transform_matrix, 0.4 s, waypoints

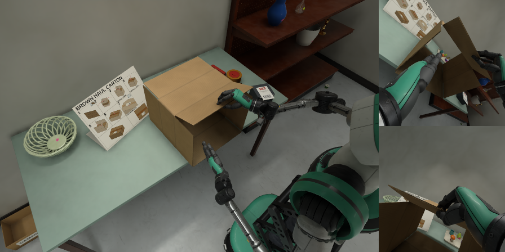R 563 74 350, 67 49 -56, 59 9 80, 0, tips 16 37 123, 22 50 125, 4 51 124, -12 50 120, -26 48 108. L 421 170 226, 25 -97 -6, -95 -25 15, 29, tips 56 -104 74, 27 -144 96, 4 -152 104, -18 -145 97, -40 -123 85. Base. Camera 135 642 1104, 45 -40 -80, -66 -75 1
right matrix: -0.439 0.593 0.675 0.563 0.869 0.091 0.486 0.074 0.226 0.800 -0.556 0.350; gripper: 0.000; thumb: 0.016 0.037 0.123; index: 0.022 0.050 0.125; middle: 0.004 0.051 0.124; ring: -0.012 0.050 0.120; little: -0.026 0.048 0.108
left matrix: 0.162 -0.955 0.249 0.421 -0.017 -0.255 -0.967 0.170 0.987 0.153 -0.058 0.226; gripper: 0.029; thumb: 0.056 -0.104 0.074; index: 0.027 -0.144 0.096; middle: 0.004 -0.152 0.104; ring: -0.018 -0.145 0.097; little: -0.040 -0.123 0.085
base: 0.000 0.000 0.000

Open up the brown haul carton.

right matrix: -0.440 0.596 0.672 0.563 0.869 0.092 0.487 0.075 0.228 0.798 -0.558 0.349; thumb: 0.021 0.067 0.108; index: 0.019 0.029 0.114; middle: 0.005 0.048 0.123; ring: -0.011 0.046 0.118; little: -0.027 0.049 0.109
left matrix: 0.163 -0.951 0.263 0.414 0.037 -0.260 -0.965 0.257 0.986 0.167 -0.007 0.237; thumb: 0.056 -0.105 0.074; middle: 0.004 -0.155 0.100; little: -0.040 -0.123 0.084
